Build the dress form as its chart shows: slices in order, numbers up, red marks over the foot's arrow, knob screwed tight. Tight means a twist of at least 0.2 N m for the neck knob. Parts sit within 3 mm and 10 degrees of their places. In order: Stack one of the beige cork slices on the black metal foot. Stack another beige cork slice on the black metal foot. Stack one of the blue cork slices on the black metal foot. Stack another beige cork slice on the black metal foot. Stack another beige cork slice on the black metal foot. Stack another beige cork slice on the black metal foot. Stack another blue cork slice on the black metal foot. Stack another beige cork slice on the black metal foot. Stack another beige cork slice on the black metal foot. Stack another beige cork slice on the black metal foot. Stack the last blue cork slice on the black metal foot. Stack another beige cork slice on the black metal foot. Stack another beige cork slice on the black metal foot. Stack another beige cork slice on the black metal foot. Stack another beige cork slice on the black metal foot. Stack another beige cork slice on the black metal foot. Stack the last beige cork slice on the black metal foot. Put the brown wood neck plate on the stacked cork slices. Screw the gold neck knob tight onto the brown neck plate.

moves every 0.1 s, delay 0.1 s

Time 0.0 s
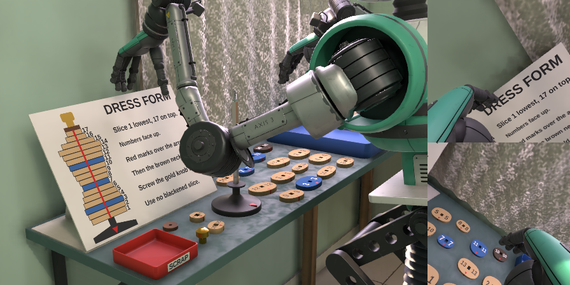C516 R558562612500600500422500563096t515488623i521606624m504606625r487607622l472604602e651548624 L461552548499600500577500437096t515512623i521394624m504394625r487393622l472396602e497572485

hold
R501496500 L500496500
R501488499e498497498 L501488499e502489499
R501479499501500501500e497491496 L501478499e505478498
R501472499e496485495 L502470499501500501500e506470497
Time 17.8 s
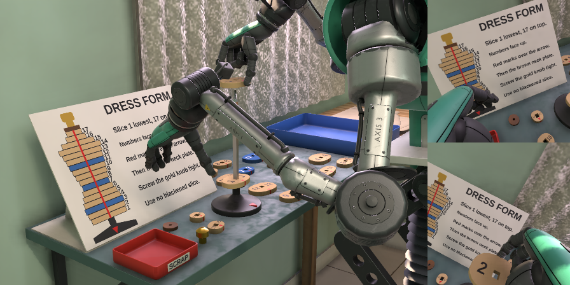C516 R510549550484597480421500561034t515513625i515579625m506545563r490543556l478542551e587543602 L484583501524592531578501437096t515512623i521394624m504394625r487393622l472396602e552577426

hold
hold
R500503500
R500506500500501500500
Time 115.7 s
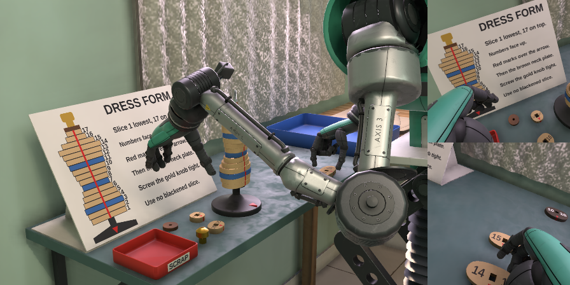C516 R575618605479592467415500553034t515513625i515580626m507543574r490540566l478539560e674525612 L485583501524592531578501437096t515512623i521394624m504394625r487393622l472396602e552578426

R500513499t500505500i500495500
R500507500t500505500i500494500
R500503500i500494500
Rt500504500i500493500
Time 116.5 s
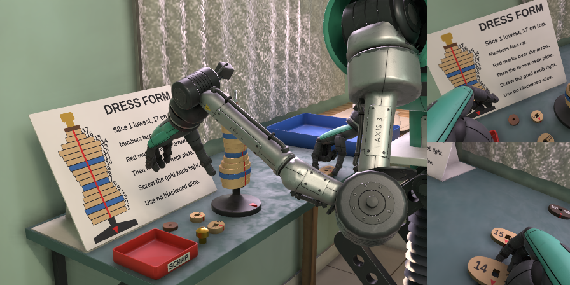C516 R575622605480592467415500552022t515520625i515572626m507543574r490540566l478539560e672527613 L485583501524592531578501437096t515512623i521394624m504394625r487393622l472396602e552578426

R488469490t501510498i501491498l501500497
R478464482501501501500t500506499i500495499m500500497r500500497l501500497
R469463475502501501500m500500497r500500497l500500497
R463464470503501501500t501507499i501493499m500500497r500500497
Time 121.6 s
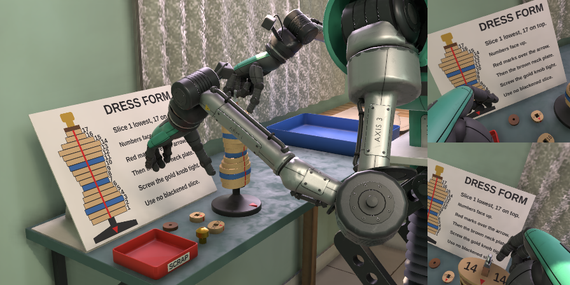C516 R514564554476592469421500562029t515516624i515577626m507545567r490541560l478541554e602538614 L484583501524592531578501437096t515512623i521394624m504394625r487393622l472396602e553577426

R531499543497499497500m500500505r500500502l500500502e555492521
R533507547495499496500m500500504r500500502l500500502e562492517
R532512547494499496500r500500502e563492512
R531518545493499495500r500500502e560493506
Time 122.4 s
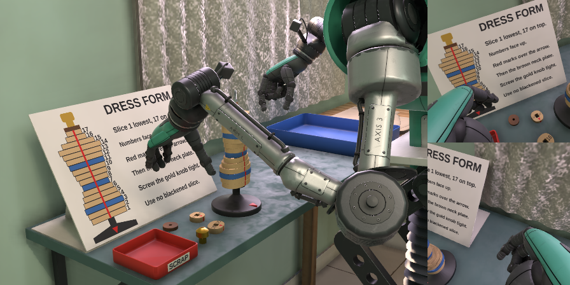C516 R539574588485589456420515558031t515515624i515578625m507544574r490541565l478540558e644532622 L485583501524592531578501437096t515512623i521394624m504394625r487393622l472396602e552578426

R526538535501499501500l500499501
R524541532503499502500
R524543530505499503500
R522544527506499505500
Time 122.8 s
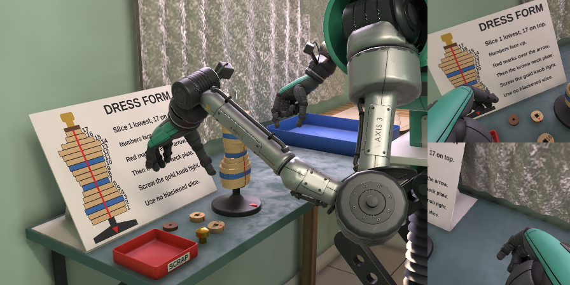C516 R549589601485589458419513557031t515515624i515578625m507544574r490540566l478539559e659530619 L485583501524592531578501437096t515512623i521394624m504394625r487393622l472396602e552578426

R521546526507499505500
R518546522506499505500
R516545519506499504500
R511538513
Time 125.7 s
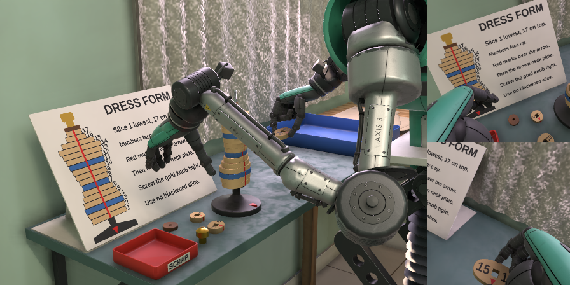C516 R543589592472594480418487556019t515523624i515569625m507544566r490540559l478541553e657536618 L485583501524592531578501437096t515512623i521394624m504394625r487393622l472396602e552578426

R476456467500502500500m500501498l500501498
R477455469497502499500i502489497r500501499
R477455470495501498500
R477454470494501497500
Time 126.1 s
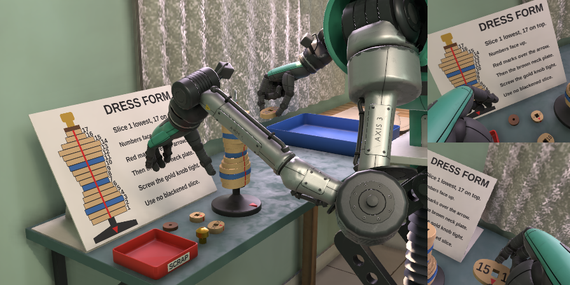C516 R533571579471594480420488559019t515523624i515569625m507545563r490542557l478542551e641540620 L485583501524592531578501437096t515512623i521394624m504394625r487393622l472396602e553577426

R476454470493502496500m500500499r499501499e443492499
R475457468493502496500
R473462465494501497500
R471473461496500498500
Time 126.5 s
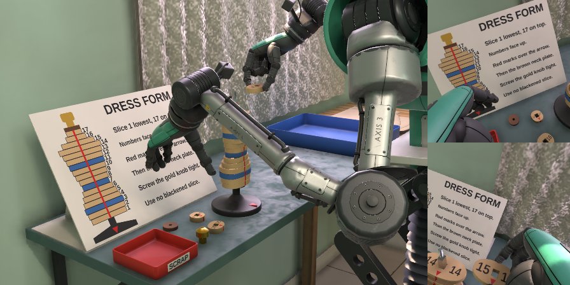C516 R522552565475592471421499562019t515523624i515569625m507545562r490542556l478542551e613538618 L485583501524592531578501437096t515512623i521394624m504394625r487393622l472396602e553577426

R470485460
R475496466t501509498i501491498
R482501475t501505499i500495499m500500501e473496485
R491502487m500500502r500500501l501499501
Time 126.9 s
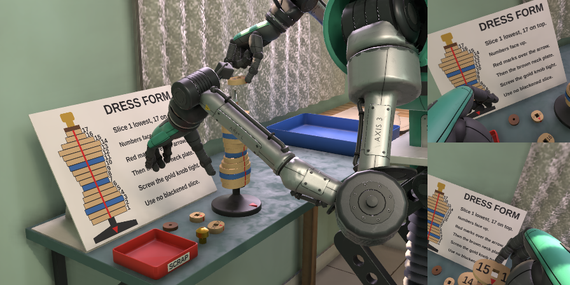C516 R512549552477592469421501561019t515522624i515569625m507545562r489542556l478542551e597536612 L484583501524592531578501437096t515512623i521394624m504394625r487393622l472396602e553577426

Rt501505499i500496499m500500503r500500502l501499502
R500500500
Rm500500502r500500502
hold
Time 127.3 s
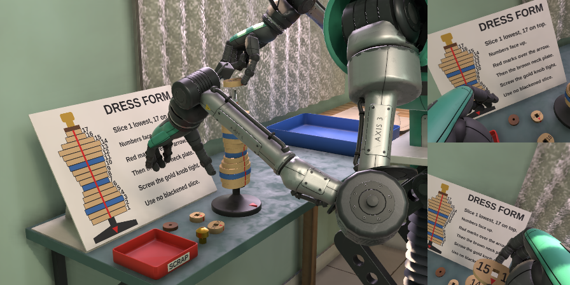C516 R511549550476592469421500561020t516522624i515569625m507545565r490542558l478541553e594535610 L485583501524592531578501437096t515512623i521394624m504394625r487393622l472396602e553577426

R500501500
R500505500500498500500
R500509500500497500500
R500512500
R500515501
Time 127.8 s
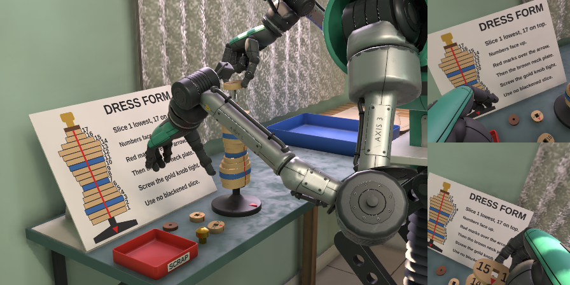C516 R511551550477592469420500560020t516522624i515569625m507545566r490542559l478541553e595537610 L485583501524592531578501437096t515512623i521394624m504394625r487393622l472396602e553577426

R500518500
R500519500
R500519500t499504499m500499501l500500501
R500519500
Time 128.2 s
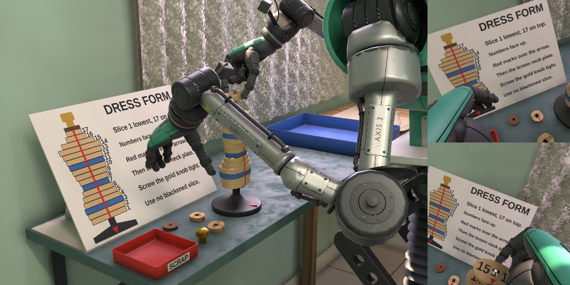C516 R511558550477592469419500559020t516522624i515569625m507545566r490542559l478541553e597540610 L485583501524592531578501437096t515512623i521394624m504394625r487393622l472396602e553577426

R500518500
R501514500
R501509500
R501505500
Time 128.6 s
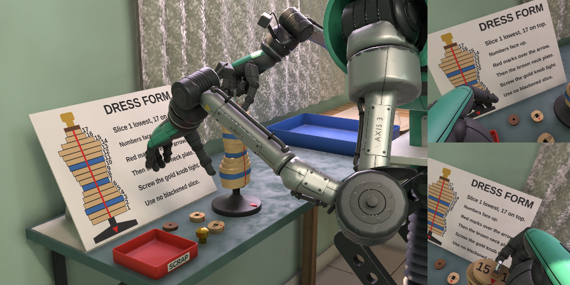C516 R511565550477592469419500559020t515522624i515569625m507544567r490542559l478541554e599543610 L485583501524592531578501437096t515512623i521394624m504394625r487393622l472396602e553577426

hold
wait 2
Rt500506499i501494499m500501499l501500499 Lm500501500
Rr500500499 Li498500500m500515500r500508501l500502501
Li496500500m500547485r500538496l502520507
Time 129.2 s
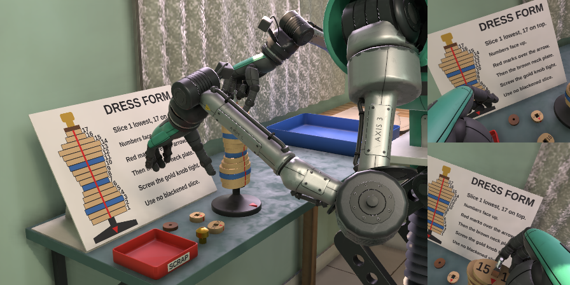C516 R511566550477592469420500559019t515522624i515569625m507544567r490542559l478541554e599544610 L485583501524592531578501437096t515512623i521394624m504394625r487393622l472396602e553577426

Li495500500m501555465r502563471l505551498
Lm502541453r502553450l507562471
Li498500500m502517465r502526452l505541452
Lm501505483r501504473l502514464
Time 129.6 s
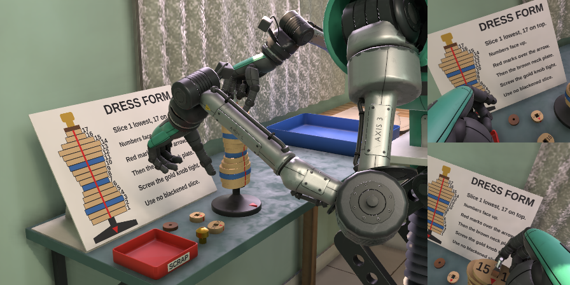C516 R511566550477592469420500559020t515522624i515569625m507545566r490542558l479541553e599544610 L485583501524592531578501437074t515512623i516395624m505452592r489456594l477448600e553577426

Ll500500483
hold
Rt500503500i500497500 L502500502t500495501i500505501m500500499r500500499l501499496
R500501501t501500500i500499500 L505500506500499500500t500489501i500511501r500500499
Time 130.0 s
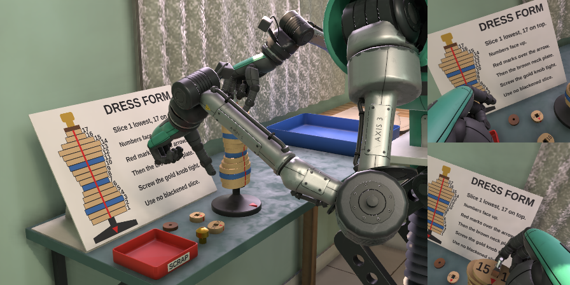C516 R511566550477592469420500559020t515522624i515569625m507545566r490542558l479541553e599544610 L485583501524592531578501437072t515512623i515394624m506457575r490460567l478462562e553577426

Rt500499500i500501500 L508501512499498501500t500488501i500512501
R500500500t500498500i500502500 L512503516498497501500t500487500i500513500
R501496501t499498500i500503500 L514506519497496502500t500488500i500513500
R503491505t499497500i500503500 L514510519497495502500t500487500i500513500
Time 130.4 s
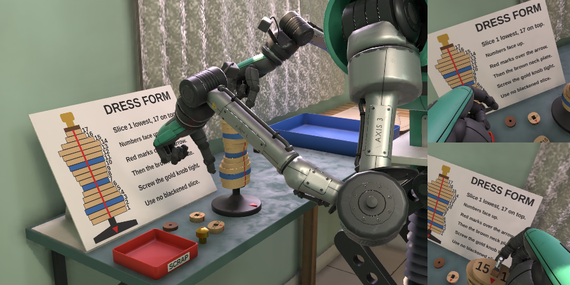C516 R511566550477592469420500559022t516520624i515571626m507545566r490542558l479541553e599544610 L487584505522593530579501439051t515499624i516409625m506456574r490460566l479461559e553578427

R509486512t500496500i500506500m500499503r500500502l500500502e510490510 L513513517497494502500t500495500i500504500
R515483521t500497500m500499505r500500503 L511517514497494502500t500485499i500513499m500500498r500500498l500500499
R521486532499500499500m499500506r500501504 L509520512497494503500t500497500i500504500m500501500r500501500l500500501
R525496541498500498500m499500505r500500502l500500502 L508522510497494503500t500497500m500500501r500500501l500500501
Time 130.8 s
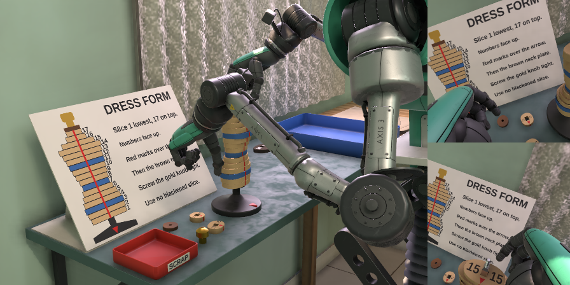C516 R514561554477592469420500559028t515517624i515576626m507544569r490542560l478541555e603541613 L492589511518594527584500446033t515487624i515421625m506456574r490460566l479461559e557579428

R526510544497501498500r500500502 L507523509497494502500m500500501r500500501l500500501
R524523542r500500502l500500502 L506524507496493502500
R521534537m500500501r500500502 L505524507496493502500
R518541532500501500500r500499501l500500501e545502503 L505525505496494502500
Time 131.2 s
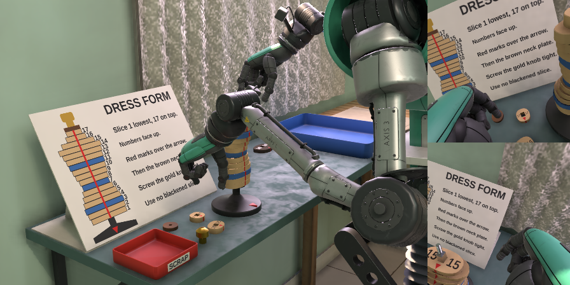C516 R525566573478592466420503560029t515516624i515578626m506543574r490542564l478541557e627541620 L495599515512596524589501454029t515484624i516424625m506457574r490460566l479461560e563581431

R515545527501501501500r500499501 L504526505497495502500
R513545523502501502500l500499501 L503526504497495502500
R511541518502501501500r500499501 L503525504497495501500
R508533513 L502523503497496501500
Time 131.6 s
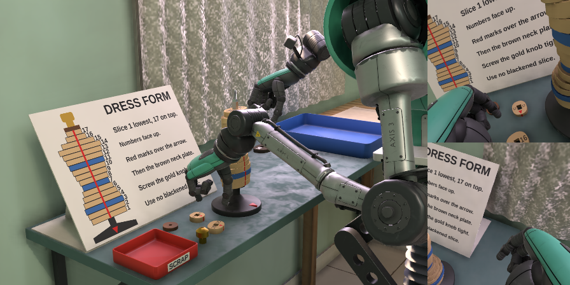C516 R530581582477592467421502561029t515516624i515578626m506543574r490541565l478540558e638543620 L496609517508597521592501460029t515484624i516424625m506457574r490460566l479461560e567582432

R504521507r500499501l501500501 L502521502498497501500
R501510502501500501500 L500516500
R500502500l501500501 L500510500
Rl501499501
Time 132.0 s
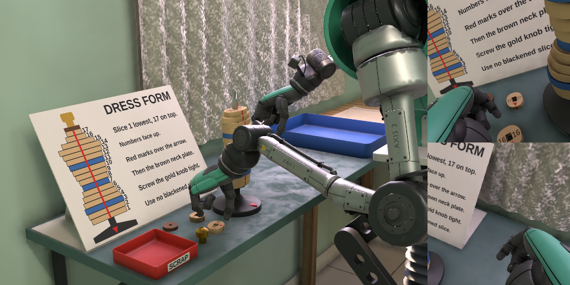C516 R532591586476592469421500561029t515516624i515578626m506543574r490540566l478540559e642545619 L497617518506598518593501464029t515484624i516424625m506457574r490460566l479461560e570583434

L501501500
hold
hold
L502500500500501500500
L505500501500502500500
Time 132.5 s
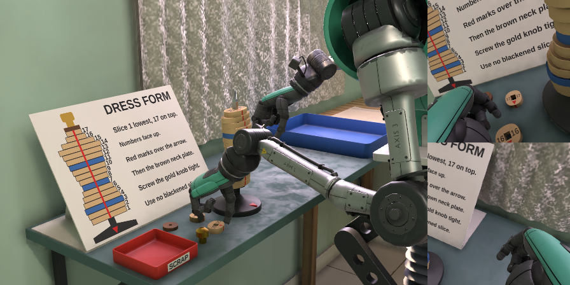C516 R532591586476592469421500561029t515516624i515578626m506543574r490540566l479539560e642545619 L497618518506598518593501464029t515484624i516424625m506457574r490460566l479461560e571583434

hold
hold
hold
L500507500t500497500i500502500
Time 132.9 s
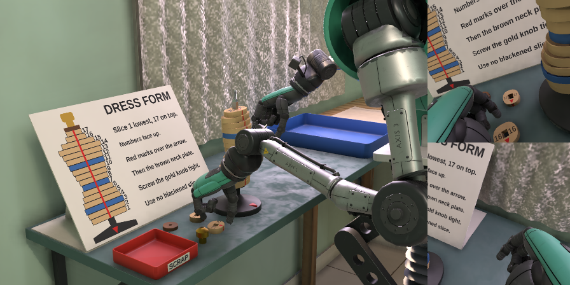C516 R532591586476592469421500561029t515516624i515578626m506543574r490540566l479539560e642545619 L498618518506598518593501463029t515484624i516424625m506457574r490460566l479461560e571582434

L500514500t500495500i500504500
L500514500t500495500
L500508500t500495500i500504500
L500503500t500496500i500504500
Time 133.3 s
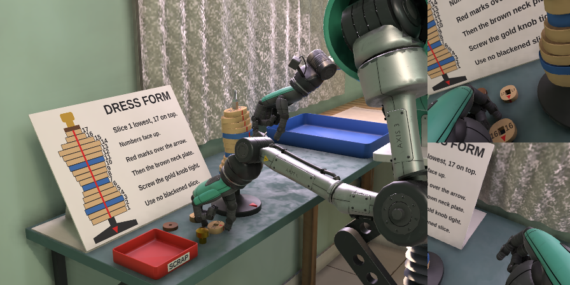C516 R532591586476592469421500561029t515516624i515578626m506543574r490540566l479539560e642545619 L498622518507598518593501463022t515479624i516427625m506457574r490460566l479461560e572582434

Lt500496500
Lt500495500i499504500
L500500500i499504500
L500492500500499500500t500494500i500504500
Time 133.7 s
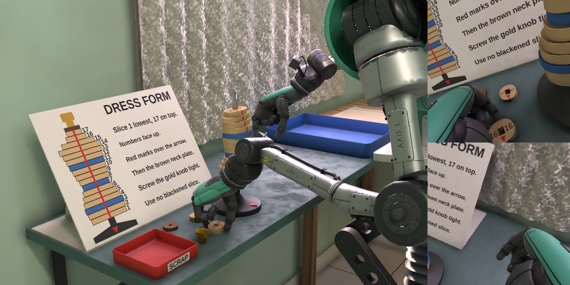C516 R532591586476592469421500561029t515516624i515578626m506543574r490540566l479539560e642545619 L498622518507598518593501463019t515478625i515431625m506457574r490460566l479461560e572582434

L499482501t500496499l500500499
L499467502500500499500t500493498i501508498m500500498r500500498l500500498
L500456504499502498500t501489497i502512497m500500497r500500497l501500497
L500448506499504497500m500500497r500500497
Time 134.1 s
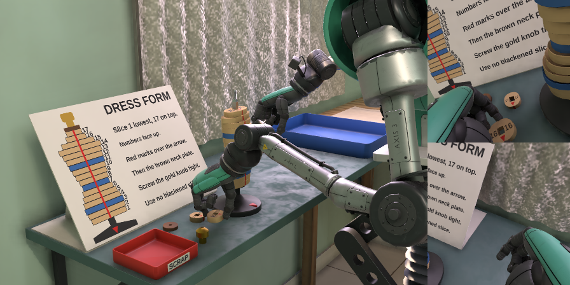C516 R532591586476592469421500561029t515516624i515578626m506543574r490540566l479539560e642545619 L498614519508598518593500463017t515476624i515431625m506457573r490460565l478461559e571583434

L500445508499506496500t501488497i502512497m500500497r500500497l501499497
L500444509500508495500i501512497m500500497r500500497
L500444509500508495500m500500497r500500497l500500498
L500444510500509497500m500500497r500500497l500500498
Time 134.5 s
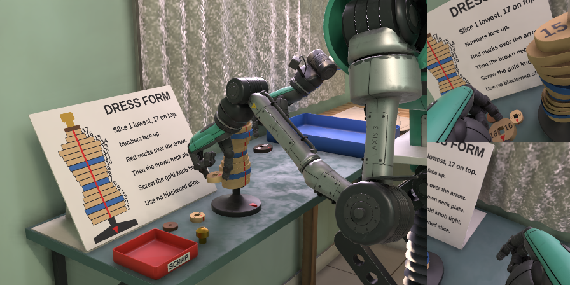C516 R532591586476592469421500561029t515516624i515578626m506543574r490540566l479539560e642545619 L498592522514598517589495455016t515476624i516432625m506457569r490460561l479460555e559585440

L501443511500509499500
L502443512501509501500m500500497r500499497l500499498e450493530
L502443513501508503500e443483521
L503444514501508504500m500500497l500499498e437472512
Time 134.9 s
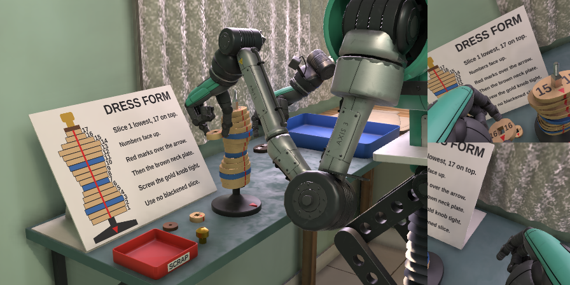C516 R532591586476592469421500561029t515516624i515578626m506543574r490540566l479539560e642545619 L499570526516598516584495445017t515476624i515432625m506457566r490460558l479460553e541585452

L504446517501507504500e437463509
L509456524501505503500m500499498r499499499l500499499e444460511
L512468531e454461514
L513485531e469471511
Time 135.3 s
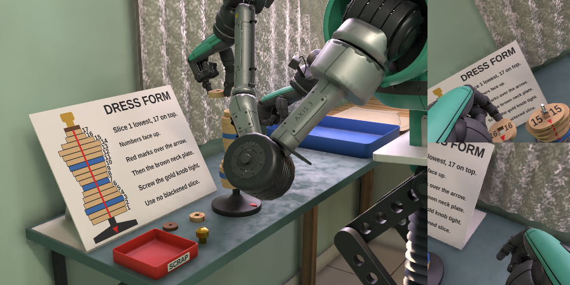C516 R532591586476592469421500561029t515516624i515578626m506543574r490540566l479539560e642545619 L502551533511598515579500439017t515476624i515432625m506456563r490459557l478458551e516571457

L511497526m500499500r500498499e482482507
L507503515e493492502
L503502506e498498500
Lt501490498i501510497
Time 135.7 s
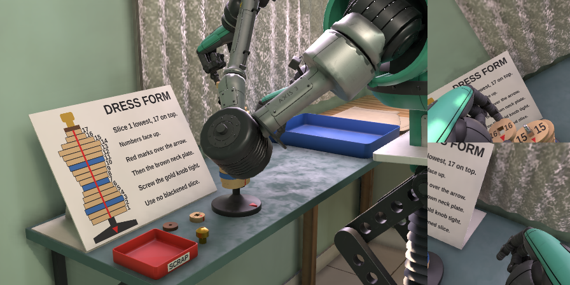C516 R532591586476592469421500561029t515516624i515578626m506543574r490540566l479539560e642545619 L505549542511598514579500439017t515476624i515432625m506455563r490457556l478458551e507562460

L500500500501500500500t501494499i501507498
Lt500495500i500506499m500501502r500501501l501501501
Lm500501503r500501502l501501502
L504500504t500494499r500501503e497498502
